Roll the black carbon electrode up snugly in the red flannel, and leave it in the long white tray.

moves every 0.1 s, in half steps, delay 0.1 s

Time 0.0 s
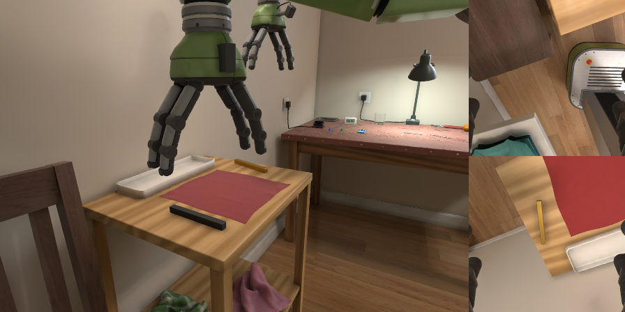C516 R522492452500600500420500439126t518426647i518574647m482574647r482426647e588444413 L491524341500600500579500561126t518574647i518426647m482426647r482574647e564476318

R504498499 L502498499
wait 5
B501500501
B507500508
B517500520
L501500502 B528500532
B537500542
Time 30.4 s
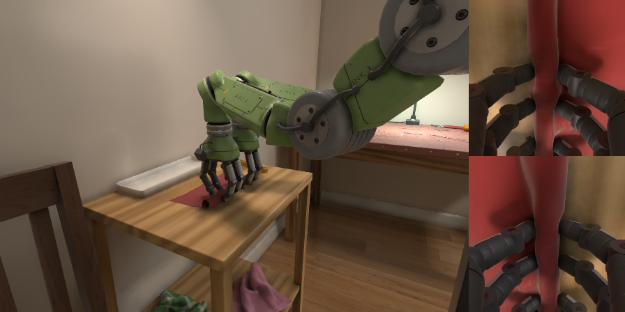C516 R503570433498600497585500447016t518485648i518517647m482517648r482484647e580516418 L491570413502600503415500552016t518515648i518483648m482483648r482515648e535516349

R523468487i500492499r500505499 L525468486i500508499r500497499
R535466479500498500500i500496498m500496498r500504498 L537466478t500495498i500508497m500509497r500493497
R550466469499498498500t500508498i500488495m500488496r500513495 L551466470499500498500t500489496i500517493m500517494r500484493
R564466461499500496500t500514494i500479490m500479491r500522490 L564466461497500497500t500483493i500525488m500525489r500475488
R575468455498500494500t500518492i500473487m500474488r500528486 L575466455496500495500t500481492i500527487m500527488r500473487
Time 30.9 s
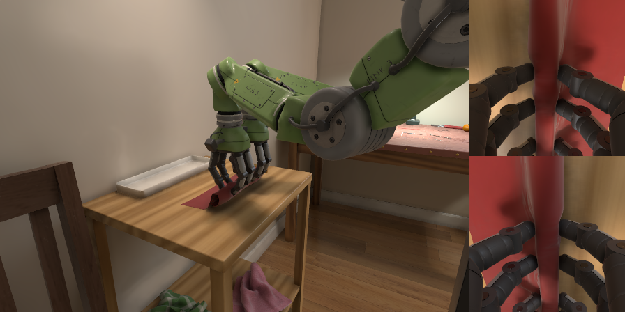C516 R513562428498600496585500448016t518484647i518516648m482516647r482484648e590514416 L500562407502600503415501552016t518515647i518484648m482484647r482515648e542514341

R580470451498498494500 L580470451496500495500i500526487
R580472451495500493500 L580472451495500493500
R580474451495500491500 L580474451495500491500
R584476450494500489500 L584474450494500489500
R587476446493500488500 L587476448493500488500
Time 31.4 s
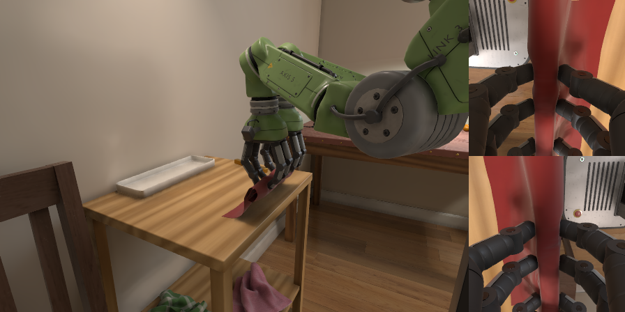C516 R534554415503600493585494448015t518484647i518516647m482516647r482484648e608510413 L522554394507600500415506552015t518515647i518484648m482484647r482515648e551508326

R584478450493500486500 L584478450491500488500
R573484456493498488500 L573482456491500488500
R545494472495498491500 L547494472495500491500
R519510489 L519508489
R496536501499500496500 L495534504499500496500
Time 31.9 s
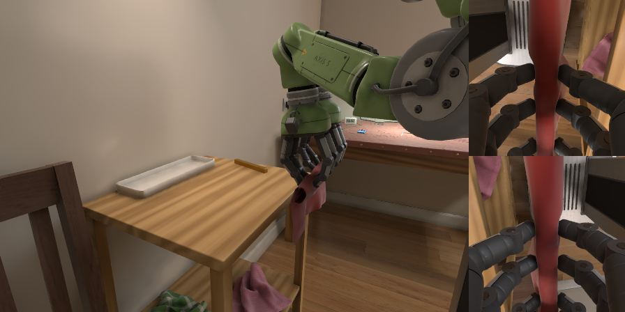C516 R552550404512599488584484449015t518484647i518516647m482516647r482484648e619506414 L539550384515599495416516552015t518515647i518484648m482484647r482515648e553503315

R481556511 L479556512
R467558521501500502500 L466558519501498502500
R457548527502500506500 L457548527503498507500
R442538534507500512500 L442536534507500512500
R430530541511500517500e467518497 L430528541511500517500
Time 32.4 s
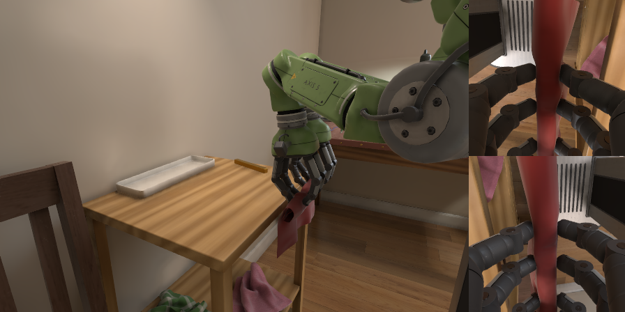C516 R544563409510599489584485448015t518484647i518516647m482516647r482484648e612515413 L531563388514599495415514551015t518515647i518484648m482484647r482515648e552511322

R429524544511500517500e465516498 L431524543511500517500e494520517
R436518539507500514500 L436518539509500514500
R444512534505498509500 L446512533505500509500
R453510528504498505500 L455510528
R462508523 L462508523501498504500
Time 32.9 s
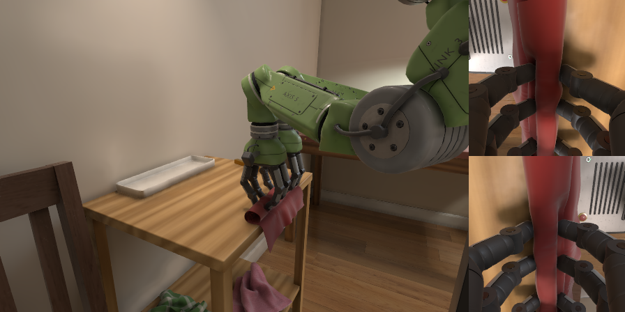C516 R527569419500600496586498448015t518484647i518516647m482516647r482484648e601518414 L514569399503600502415502552015t518515647i518484648m482484647r482515648e548515331

R469506520501500504500i500474488r500528487 L470506517t500482492m500526488
R483504511t500512495i500481492m500482493r500520491 L483502511t500488494i500519491m500519492r500481491
R495502504t500502498i500495497m500495498r500506497 L495502504501500502500t500498497i500505496m500505497r500495496
Rt500495499i500505499m500505500r500495499 Lt500506499i500495499m500495499r500506499
Rt500494500i500507499m500507500r500494499 Lt500507501i500494500m500494500r500507500
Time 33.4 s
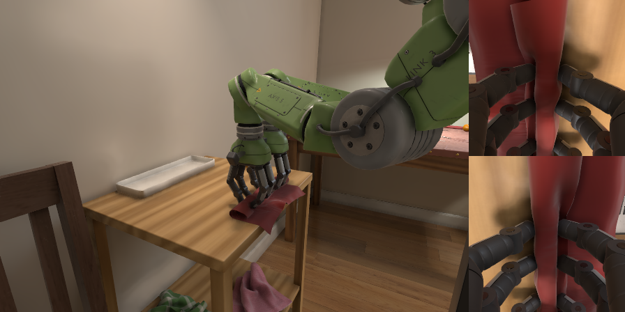C516 R521570422498600496585500448016t518483647i518516647m482516647r482483647e598518414 L508570402502600503415500552016t518516646i518484646m482484646r482515647e546515335

Rt500494500i500507500m500508500r500493499 Lt500507501i500493501m500493501r500508501
Rt500497500i500504500m500504500r500496500 Lt500503500i500496500m500496500r500504500
Ri500501500m500501500r500499500 Li500499500r500501500
R502496499503500501500i500501500r500500501 L503498497501500502500i500499500m500497500r500501500
R504484499506500511500 L505484496505500509500m500497501
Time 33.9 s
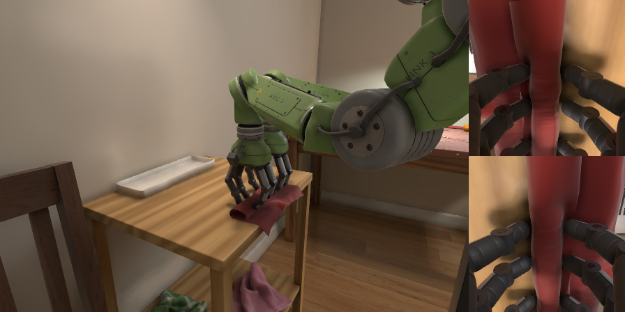C516 R521570422498600497586500448029t518477646i518522646m482523647r482477646e598518414 L508570402501600503414500552029t518523646i518477646m482478646r482522647e546515334

R507470495511500519500 L507470495511500517500
R514472493515500522500m500501500 L512472491515500524500m500499500
R521484494515500524500 L517484483514500527500m500501500
R537494495518500525500 L523492470514500527500
R553496493519502527500 L529496457515500529500
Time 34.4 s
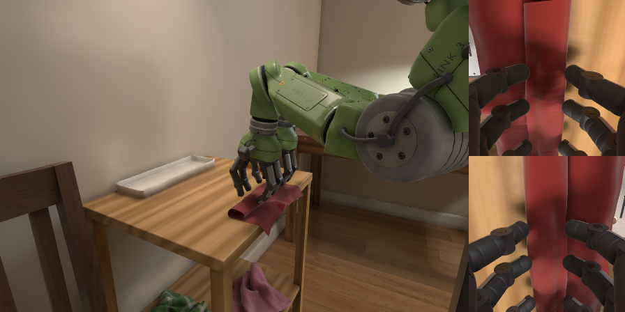C516 R524565422480598508583522449030t518477646i518523646m482523647r482477647e614519413 L511565400483598513417478551030t518523646i518477647m482476647r482523647e553516320

R566498493521502527500 L535498446514498531500
R567498492521502527500 L539500443514498531500
R560500490519500527500 L537502450516498530500
R551504487519500529500 L534504460516500530500
R537510486519502527500 L528508472517500528500
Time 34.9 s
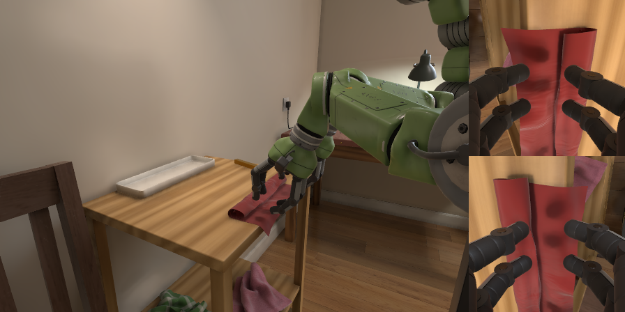C516 R540564420457586526574550455030t518477646i518523646m482523647r482477647e642512428 L520564387456586526426449545030t518523646i518477647m482477647r482523647e549511292

R527516486517500528500 L523516483517500528500
R523526487517500528500 L523526487517500528500
R521534488517500528500 L521532488517500528500
R517538487517500528500 L517538489517500528500
R513538489515500529500 L515538490516500526500
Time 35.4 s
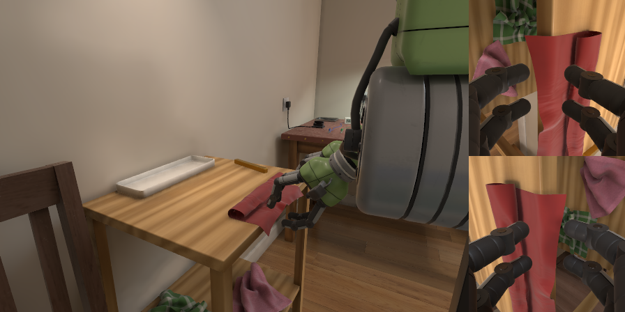C516 R546569417437567539557574466030t518477646i518523646m482523647r482477647e626511456 L525569383436566538443425535030t518523646i518477647m482477647r482523647e526512295

R507524491509500518500 L511524494510500515500
Re478514504 L504508499504500505500
hold
Re500502500 Le496520495
hold
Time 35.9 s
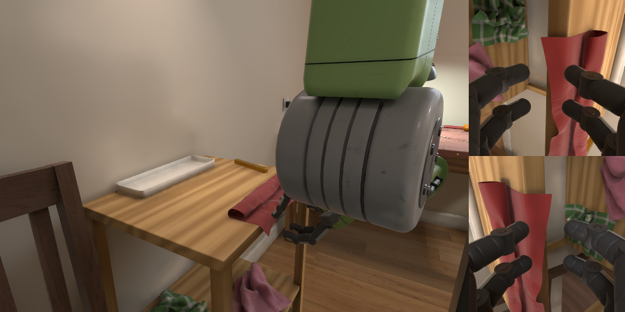C516 R547573416430557542549582470030t518477646i518523646m482523647r482477647e618514457 L526573382430557543451418530030t518523646i518477647m482477647r482523647e523515299

R500500500500500500500
L500500500
hold
hold
R493506505 L493506505
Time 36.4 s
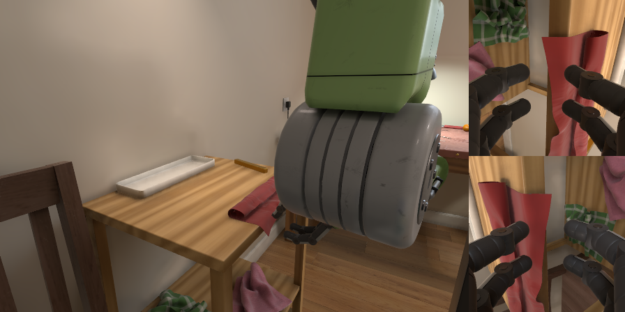C516 R547573416430557542549582470030t518477646i518523646m482523647r482477647e618514457 L527573382430557542451418530030t518523646i518477647m482477647r482523647e522516299

R483512511 L482512509
R478510515 L477512513
R476506515 L475506514
R472502517 L472502517
R472498517 L472498517
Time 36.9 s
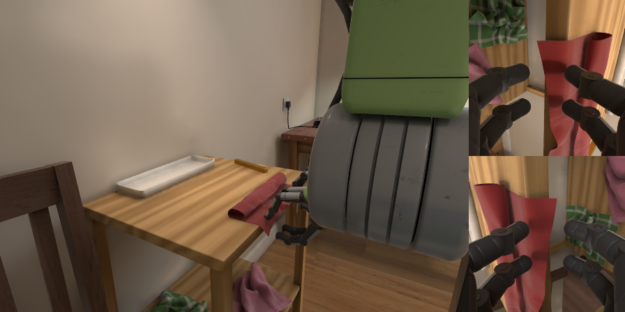C516 R542576419430557543549582470030t518477646i518523646m482523647r482477647e629514451 L521576385430557542451418530030t518523646i518477647m482477647r482523647e530517294

R483486511 L483488511
R495476504t500502500i500498500m500497500r500504499 L495476504t500498500i500503500m500503500r500497500
R500474500t500504500i500496500m500495500r500506499 L500472500t500496500i500505500m500505500r500494500
R502478499i500496500m500495500 L501478497m500505500
R499484498t500504500i500496500m500495500r500505500 L500484500t500496500i500505500m500505500r500494500
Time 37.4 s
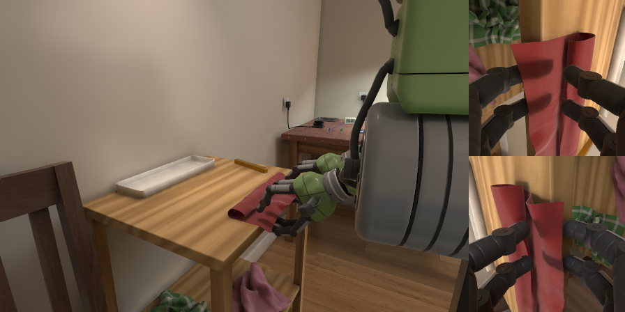C516 R539571421430557542549582470025t518480646i518521646m482520647r482481646e633513449 L518571387430557542451418530024t518520646i518480647m482480647r482520647e532516292

R498490501t500504500i500496500m500495500r500504500 L500490500t500496500i500505500m500505500r500494500
Rt500504500i500496500m500495500r500504500 L500496500t500496500i500505500m500505500r500494500
Rt500504500i500496500m500495500r500505500 Lt500496501i500505500m500505500r500494500
Rt500504500i500496500m500495500 Lt500496501i500505500m500505500r500494500
Rt500504500i500495500m500495500r500505500 Lt500495500i500505500m500505500r500494500
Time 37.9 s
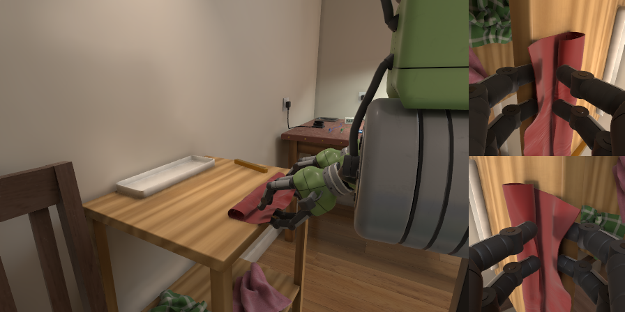C516 R539569421430557542549582470013t518486646i518515646m482513647r482487646e634513449 L518569387430557542451418530011t518514647i518487647m482487647r482511647e532515292

Rt500504500i500495500m500495500r500505500 Lt500494500i500505500m500505500r500494500
Rt500504500i500495500m500495500r500505500 Lt500494500i500505500m500505500r500494500
Rt500504500i500495500m500495500r500505500 Lt500495500i500505500m500506500r500494500
Rt500504500i500495500m500494500r500505500 Lt500494500i500505500m500507499r500493499
Rt500504500i500495500m500493499r500506499 Lt500493499i500507499m500509498
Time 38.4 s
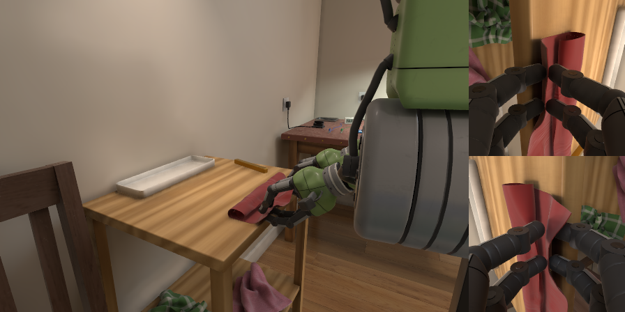C516 R539569421430557542549582470000t518492646i518508647m482508648r482492647e634513449 L518569387430557542451418530000t518507648i518492648m482490648r482507649e532515292

Rt500505500i500495500m500492499r500508499 Li500508499m500505498r500495498
Ri500493499m500496498r500504498 Lt500492496i500510496m500512495r500488495
Rt500507499i500492499 Lt500486493i500518491m500519491r500480490
Rt500506497i500491496m500489495r500511495 Lt500481490i500524486m500527486r500473485
Rt500511494i500484492m500481492r500518492 Li500525486
Rt500517491i500477487m500474487r500525488
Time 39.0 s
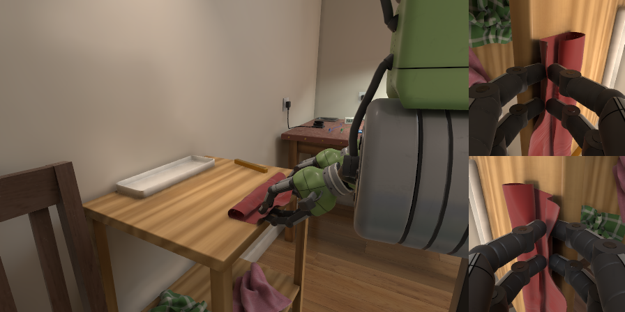C516 R539569421430557542549582470000t518493648i518508648m482508648r482492648e634513449 L518569387430557542451418530000t518506648i518492648m482491649r482507649e532515292

Rt500518491i500476487m500473486r500527487 Li500525487
R500498500499500498500r500527486 L498498501499500498500
R493490505493500488500 L493488503493500488500
R486478509487500477500 L486478507485500478500
R481474511484500474500 L481474511484500474500
R476474515484500474500e522516398 L475476514484500474500e545498500
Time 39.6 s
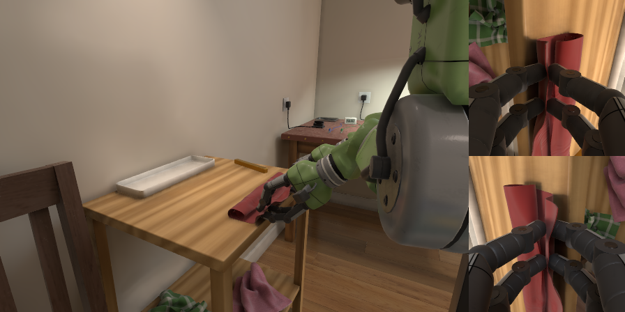C516 R537567423437567539558574465000t518493648i518508648m482508649r482492649e642513436 L516567388437568538442426535000t519506648i518492648m482491649r482506649e543515290

R469476520483500472500 L468478518483500472500e576510538
R462478523483500472500 L460480524483500470500e568522562
R462486525483500472500 L460484524483500472500
R468494523483500472500e421530448 L465492520483500472500
R473500519483498472500 L472498517483500472500
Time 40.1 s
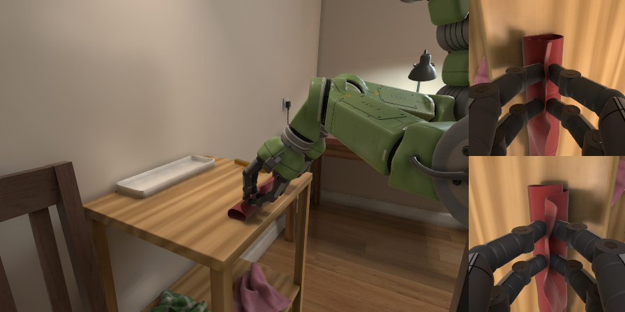C516 R529562428457586527573551455000t518493648i518508648m482508649r482493648e630519414 L508562393457586526426449545000t519506648i518492648m482491649r482506649e557519305

R477502513483498472500 L477502513483500472500
R481504511482500468500m500472485 L481504511481500471500
R483504513481500466500 L481504511480500469500
R483504513482500468500 L483504511483500470500
R485506510484500474500 L484506508484500474500
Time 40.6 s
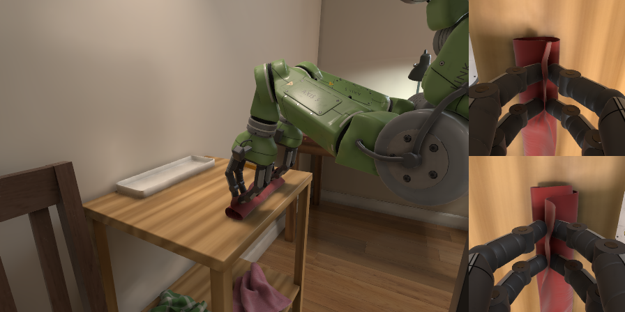C516 R524563431482598510584521449000t518494648i518508648m482508649r482493648e606521413 L502564396482598511416479551000t519506648i518492648m482490649r482506649e551519326

R486506507490500485500 L486506507489500483500
R488506507497500493500 L486506507
R488506507 L486506507
R486506509t500516492r500525487 L486506507r500474486
R489504506t500510494i500483490m500480489r500518490 L489504506500500500500t500488493i500518490m500520489r500482490
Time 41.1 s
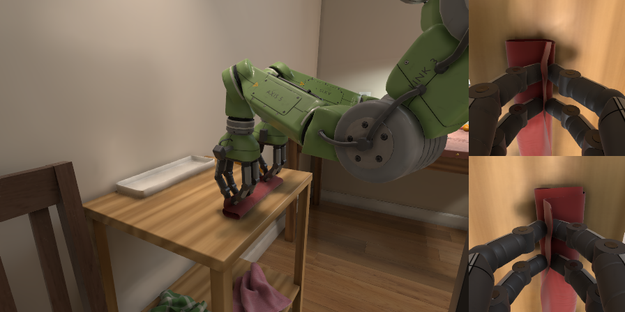C516 R520566434493600504585508448000t518494647i518508648m482508649r482493648e597520414 L498566398492600505415491552000t519506648i518492648m482490649r482506648e546518334

R493500505t500505497i500491495m500489494r500509495 L493502505t500494496i500511495m500512494r500491495
R489498506t500495499i500503498m500503497r500496498 L492498507t500504498i500498498m500500497r500504498
R484496508497500499500t500488500i500510499m500510498r500489499 L487494511499500498500t500511499i500491499m500493498r500512499
R485488499496500495500t500481500i500518499m500518498r500481499 L492488514498500494500t500518499i500483498m500485498r500519498
R490482485493500494500t500497500i500503500m500503500r500496500 L508482516497500493500t500503500i500496500m500497500r500504500
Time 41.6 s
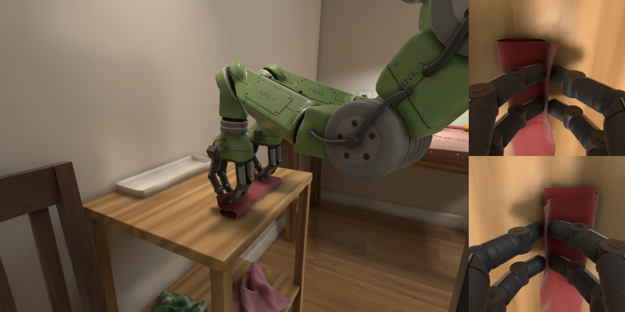C516 R516566435494600503585507448011t518486647i518513646m482513646r482487646e592520416 L495565400494600504415493552010t519513646i518488647m482488646r482512647e543518338

R500476455492500496500t501500500i500502500m500502500r500498500 L541476519499500492500t500501500i500498500m500498500r500502500
R514474433492500496500t500498500i500504500m500503500r500497500 L566474518501500491500t500503500i500496500m500496500r500504500
R523484447495500498500t500489500i500511500m500511500r500490500 L557484504502500493500t500511500i500489500m500489500r500511500
R522494473495500498500 L534496494500500494500
R512502491m500506500 L512502493
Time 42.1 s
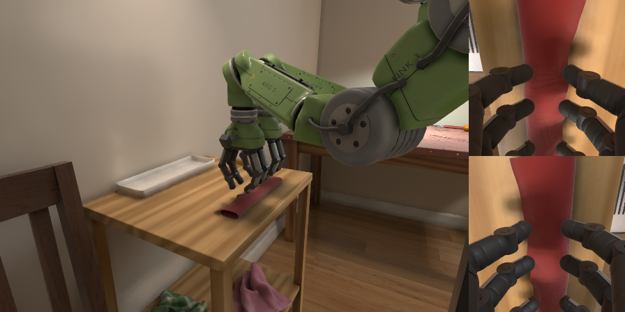C516 R518561424497600498585501448033t518475647i518524647m482524646r482476646e594518415 L506561404500600504414499552033t519525646i518476646m482476647r482524646e544515337

Ri500502500
R500500500 L500500500
hold
hold
hold
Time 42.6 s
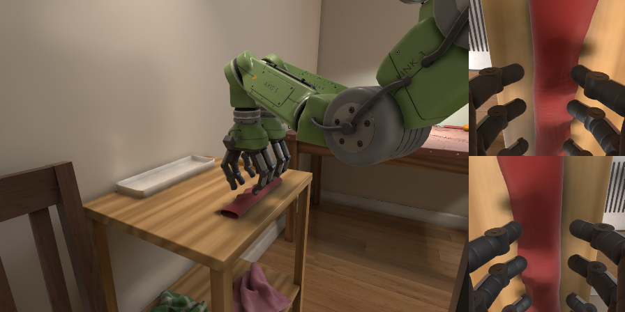C516 R519561424498600496585500448040t518472647i518528647m482528646r482472646e594518415 L507561403502600503414500552040t519528646i518472646m482472647r482528647e544515337

hold
R504498499
hold
hold
hold
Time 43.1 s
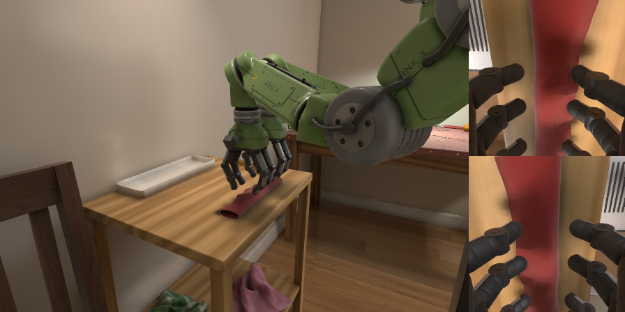C516 R520561423498600496585500448040t518472647i518528647m482528646r482472646e594518415 L507561403502600503414500552040t519528646i518472646m482472647r482528647e544515337

R501518497509500512500 L504516499507500512500
R499536498515500522500 L504532499513500523500
R501536497511500519500 L503534497511500519500
R501526497t500503500i500497500m500497500r500502500 L501526497506500511500t500498500i500503500m500503500r500497500
R500520500501500504500t500505500i500495500m500495500r500505500 L500522500t500495500i500505500m500505500r500495500
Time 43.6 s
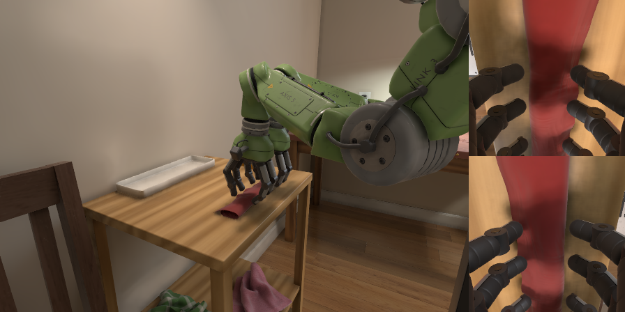C516 R519568423487599504585514448039t518472647i518527647m482527646r482473646e602523413 L507568403490599510415486551039t519528646i518472646m482473647r482528647e548519330

R500518500t500505500i500495500 L501518502m500505500r500495500
Rt500505500i500495500m500495500r500505500 Lt500495500i500505500m500505500r500495500
Rt500505500i500495500m500495500r500505500 L501502497t500496500i500505500m500505500r500495500
Rt500505500i500495500m500495500r500505500 Lt500496500i500505500m500505500r500495500
Rt500505500i500495500m500495500r500505500 Lt500496500i500505500m500505500r500495500
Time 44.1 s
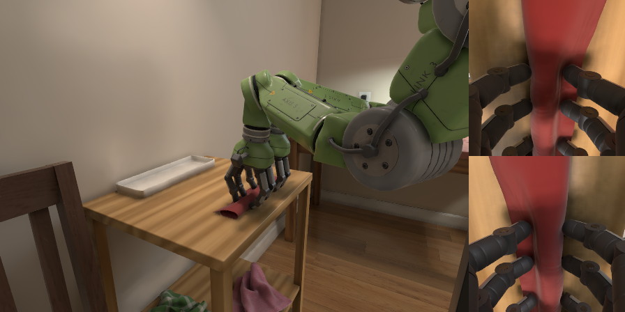C516 R519570423486599504584514448023t518481647i518520647m482520646r482480646e603523413 L507570403489599510415486551024t519520646i518480646m482480647r482520647e549520330

Rt500505500i500495500m500495500r500505500 Lt500496500i500505500m500505500r500495500
Rt500505500i500495500m500495500r500505500 Lt500496500i500505500m500505500r500495500
Rt500506500i500495500m500495500r500505500 Lt500495500i500505500m500505500r500495500
Rt500506500i500494500m500495500r500505500 Lt500495500i500506500m500506500r500494500
Rt500502499i500493499m500494499r500506499 L502500499t500494499i500507499m500507499r500493499
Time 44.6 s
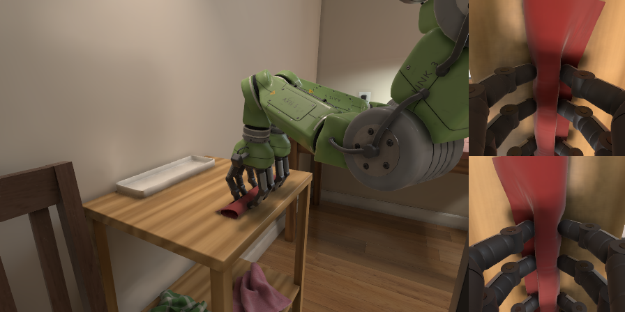C516 R519570423486599504584514448017t518484648i518518648m482517648r482484647e603523413 L507570403489599510415486551017t519516647i518483648m482483648r482516648e549520330

Ri500497498m500492499r500507499 Lt500498499i500508499m500503499r500492499
Rt500505498i500495498m500496499r500503499 Lt500493497i500510496m500510496r500490496
R500502500t500511496i500486495m500488495r500513495 Lt500487495i500519492m500519492r500482492
Rt500517493i500478491m500479490r500521490 Lt500481492i500527487m500527487r500473487
Rt500521491i500472487m500473487r500526487 Li500528487m500528487r500473487
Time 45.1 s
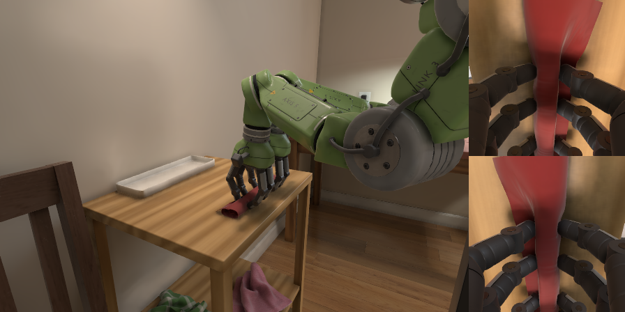C516 R519570423486599504585514448016t518485647i518517647m482516648r482485647e603523413 L507570403489599510415486551016t519515647i518484648m482484648r482516647e549520330

hold
hold
hold
R494484502 L495484504
R489468506 L489468506
R480462514 L480462514
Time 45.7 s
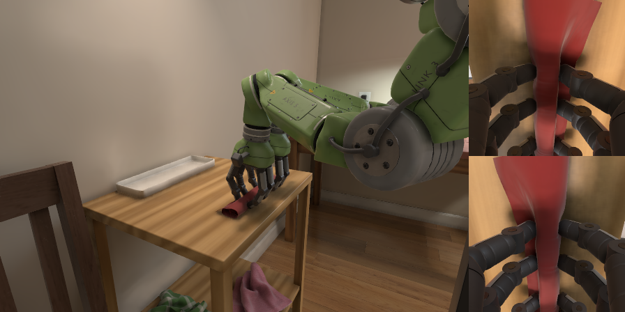C516 R518568424486599504585514449015t518486647i518517647m482516648r482485647e601522414 L506568404489599510415486551015t519515647i518484648m482483648r482515647e548519331

R469466520 L469466520
R450470531 L450468531
R434472541 L434472541
R423476550 L423478550
R419482552 L419482552
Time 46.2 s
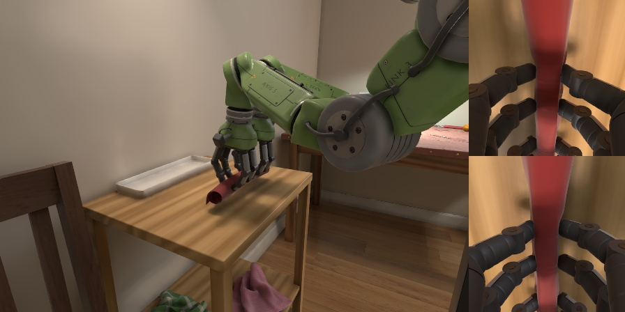C516 R506560432486599504585514448015t518486647i518517647m482517648r482485647e584519417 L493560412490599510415486551015t519515647i518484648m482483648r482515647e539516345

R421488551 L421488551
R426494547 L426494547
R429498545 L429498545
R431498543 L429500544
R429500544 L429500545
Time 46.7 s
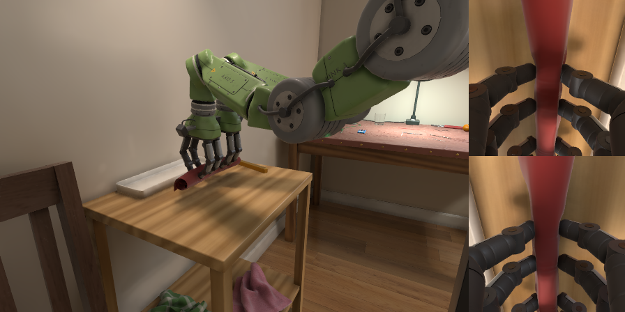C516 R485558445487599504585513448015t518486647i518517647m482516648r482485647e564513424 L472558425490599509415487551015t519515647i518484648m482483648r482515647e524510361

R432500542 L432500542
R458500526 L458500526
hold
R503498497 L503498497
L505496496
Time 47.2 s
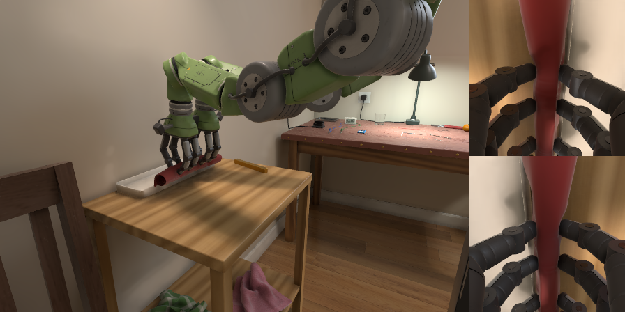C516 R473559453487599504585514448015t518486647i518517647m482516648r482485647e555509428 L461559433490599510415486551015t519515647i518484648m482483648r482515647e517506368

hold
hold
R498502501 L500502500
R498502501 L501502502
hold
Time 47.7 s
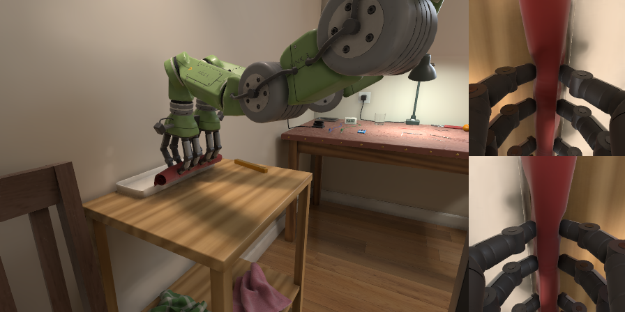C516 R473559453486599504585514449015t518486647i518517647m482517648r482485647e555509428 L461559433489599510415486551015t519515647i518484648m482483648r482515647e517506368

L504498499
hold
hold
R475500514496500495500 L476500515498500494500
R449502530494500489500 L450502531493500488500
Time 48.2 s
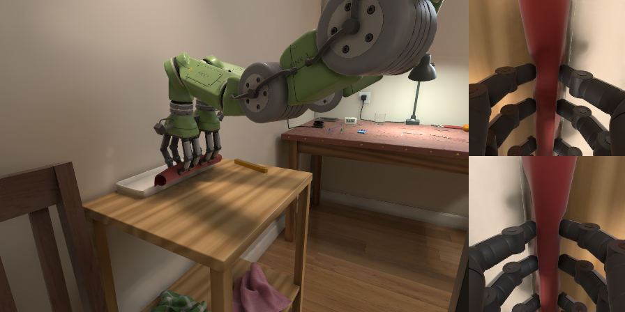C516 R472559453487599504585514449015t518486647i518517647m482517648r482485647e552507429 L460559433490599509415486551015t519515647i518484648m482484648r482515647e515504370

R442502534494500489500 L443504536493500488500
R455508528495500491500 L455510529497500491500
R467514521495502493500 L467516521497500493500
R475520514497502497500 L476520515
R482522509 L483522511
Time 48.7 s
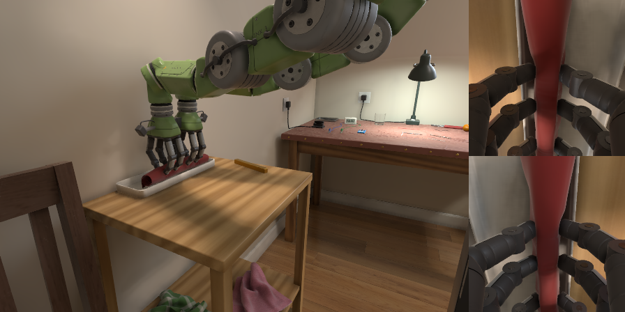C516 R460563461496600499585502448015t518486647i518517647m482517648r482485647e535491437 L448563441500600504414498552015t519515647i518484648m482483648r482515647e500488382

R484520508502500506500 L485520510504500505500
R484516508505500509500 L486516509505500509500
R488512507506500511500 L488512507505500509500
R489508506504500511500 L489508506506500511500
R491504505504500511500 L493506505506500511500
